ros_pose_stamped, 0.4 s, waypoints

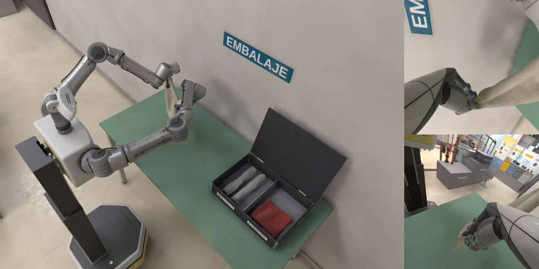R 689 -91 292, -12 -14 -98, -37 92 -9, 0, tips 17 41 135, 26 53 135, 6 53 136, -11 51 132. L 760 105 492, 9 76 -65, -99 12 0, 0, tips 17 -43 135, 27 -53 135, 8 -52 135, -11 -52 131. Base. Camera -143 -1110 1603, 47 47 -75, 72 -69 2
right_pose: {position: {x: 0.6893, y: -0.0908, z: 0.2924}, orientation: {x: 0.186, y: -0.978, z: 0.059, w: 0.074}}
right_gripper: {position: 0.0000}
right_thumb: {thumb_x: 0.0168, thumb_y: 0.0409, thumb_z: 0.1354}
right_index: {index_x: 0.0256, index_y: 0.0533, index_z: 0.1355}
right_middle: {middle_x: 0.0058, middle_y: 0.0534, middle_z: 0.1359}
right_ring: {ring_x: -0.0114, ring_y: 0.0511, ring_z: 0.1318}
left_pose: {position: {x: 0.7602, y: 0.1045, z: 0.4919}, orientation: {x: -0.601, y: 0.681, z: 0.278, w: 0.313}}
left_gripper: {position: 0.0000}
left_thumb: {thumb_x: 0.0172, thumb_y: -0.0429, thumb_z: 0.1350}
left_index: {index_x: 0.0267, index_y: -0.0529, index_z: 0.1353}
left_middle: {middle_x: 0.0082, middle_y: -0.0519, middle_z: 0.1353}
left_ring: {ring_x: -0.0114, ring_y: -0.0517, ring_z: 0.1313}
base: {forward: 0.0000, left: 0.0000, turn_left: 0.000}

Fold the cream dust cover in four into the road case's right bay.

right_pose: {position: {x: 0.6886, y: -0.0902, z: 0.2929}, orientation: {x: 0.185, y: -0.978, z: 0.059, w: 0.074}}
right_thumb: {thumb_x: 0.0205, thumb_y: 0.0733, thumb_z: 0.1207}
right_index: {index_x: 0.0206, index_y: 0.0359, index_z: 0.1276}
right_middle: {middle_x: 0.0055, middle_y: 0.0428, middle_z: 0.1305}
left_pose: {position: {x: 0.7593, y: 0.1048, z: 0.4930}, orientation: {x: -0.599, y: 0.680, z: 0.280, w: 0.316}}
left_thumb: {thumb_x: 0.0209, thumb_y: -0.0739, thumb_z: 0.1212}
left_index: {index_x: 0.0201, index_y: -0.0360, index_z: 0.1277}
left_middle: {middle_x: 0.0059, middle_y: -0.0430, middle_z: 0.1313}
left_ring: {ring_x: -0.0114, ring_y: -0.0522, ring_z: 0.1313}
